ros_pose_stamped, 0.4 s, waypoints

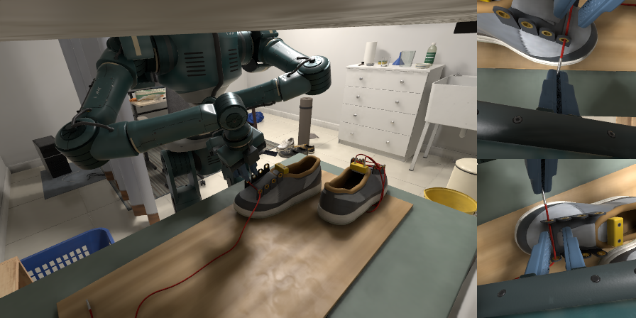R 359 -42 121, -21 33 -92, -2 94 34, 18. L 286 -37 87, 53 3 -85, -3 -100 -5, 3. Base. Camera 832 -354 447, -77 46 -45, 53 85 -6
right_pose: {position: {x: 0.3595, y: -0.0420, z: 0.1208}, orientation: {x: 0.026, y: -0.979, z: -0.173, w: 0.101}}
right_gripper: {position: 0.0180}
left_pose: {position: {x: 0.2857, y: -0.0369, z: 0.0866}, orientation: {x: -0.961, y: 0.021, z: -0.273, w: 0.020}}
left_gripper: {position: 0.0027}
base: {forward: 0.0000, left: 0.0000, turn_left: 0.000}

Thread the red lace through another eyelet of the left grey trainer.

right_pose: {position: {x: 0.3407, y: -0.0436, z: 0.1229}, orientation: {x: 0.011, y: -0.971, z: -0.175, w: 0.164}}
right_gripper: {position: 0.0196}
left_pose: {position: {x: 0.2830, y: -0.0358, z: 0.1081}, orientation: {x: -0.978, y: 0.020, z: -0.209, w: 0.004}}
left_gripper: {position: 0.0005}
base: {forward: 0.0001, left: 0.0001, turn_left: 0.000}
